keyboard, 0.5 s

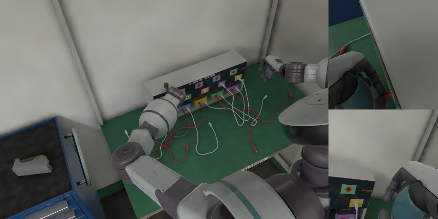R 423 945 1102, -28 90 34, 6 -34 94, 7, tips 24 39 133, 26 78 135, 9 55 93. L -77 1148 999, 23 88 42, 83 -40 40, 0, tips 23 -47 133, 29 -69 136, 9 -56 79. Base. Camera 1190, -6 73 68, 100 8 0

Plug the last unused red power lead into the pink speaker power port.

L> a2 w4 thumb -1 -1 -2
